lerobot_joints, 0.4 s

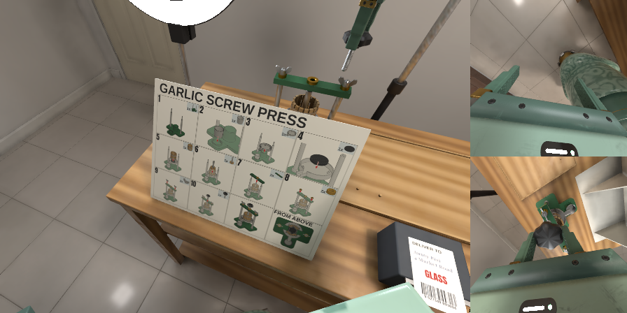R joints 119 48 -86 71 153 -144 -138, 557 -369 1123, -1 0 -100, -63 77 0, 51. L joints -34 31 7 124 56 -95 41, 193 363 656, 0 0 -100, 0 -100 0, 110. Torso joints 275. Base. Camera 167 -17 1304, 61 -14 -78, -23 -97 0
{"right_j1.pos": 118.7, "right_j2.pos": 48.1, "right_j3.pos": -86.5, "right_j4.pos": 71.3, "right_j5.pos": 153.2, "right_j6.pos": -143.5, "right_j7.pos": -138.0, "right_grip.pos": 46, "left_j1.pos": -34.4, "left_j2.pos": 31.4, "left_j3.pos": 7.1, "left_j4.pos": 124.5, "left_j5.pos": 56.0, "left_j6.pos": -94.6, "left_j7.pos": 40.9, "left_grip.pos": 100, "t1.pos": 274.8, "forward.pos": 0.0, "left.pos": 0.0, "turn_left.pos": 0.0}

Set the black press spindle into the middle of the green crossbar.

{"right_j1.pos": 112.8, "right_j2.pos": 41.3, "right_j3.pos": -81.8, "right_j4.pos": 67.4, "right_j5.pos": 146.6, "right_j6.pos": -140.1, "right_j7.pos": -143.8, "right_grip.pos": 37, "left_j1.pos": -34.5, "left_j2.pos": 31.4, "left_j3.pos": 7.2, "left_j4.pos": 124.5, "left_j5.pos": 56.0, "left_j6.pos": -94.5, "left_j7.pos": 40.8, "left_grip.pos": 100, "t1.pos": 274.9, "forward.pos": 0.0, "left.pos": 0.0, "turn_left.pos": 0.0}
